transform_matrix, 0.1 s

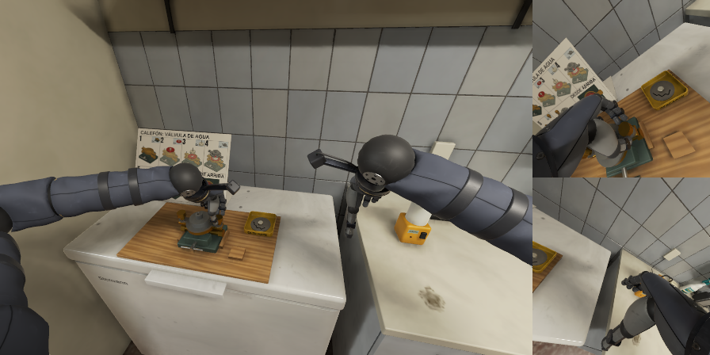R 560 5 222, 0 0 -100, 100 0 0, 96, tips 15 -12 123, 21 106 124, 4 106 125, -13 107 122, -28 104 102. L 523 372 117, 0 -1 -100, -95 -30 0, 29, tips 15 -25 124, 24 -69 126, 7 -69 125, -10 -41 64, -22 -39 58. Base. Camera 132 37 554, 78 34 -52, 40 -92 0
right matrix: 0.001 1.000 0.000 0.560 1.000 -0.001 -0.001 0.005 -0.001 0.000 -1.000 0.222; gripper: 0.096; thumb: 0.015 -0.012 0.123; index: 0.021 0.106 0.124; middle: 0.004 0.106 0.125; ring: -0.013 0.107 0.122; little: -0.028 0.104 0.102
left matrix: 0.299 -0.954 -0.002 0.523 -0.954 -0.299 -0.010 0.372 0.009 0.005 -1.000 0.117; gripper: 0.029; thumb: 0.015 -0.025 0.124; index: 0.024 -0.069 0.126; middle: 0.007 -0.069 0.125; ring: -0.010 -0.041 0.064; little: -0.022 -0.039 0.058
base: 0.000 0.000 0.000

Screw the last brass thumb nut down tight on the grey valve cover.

right matrix: 0.000 1.000 0.000 0.561 1.000 0.000 0.000 0.005 0.000 0.000 -1.000 0.222
left matrix: 0.703 -0.711 -0.003 0.524 -0.711 -0.703 -0.003 0.372 0.000 0.004 -1.000 0.117; thumb: 0.014 -0.025 0.124; ring: -0.010 -0.041 0.065; little: -0.022 -0.039 0.059
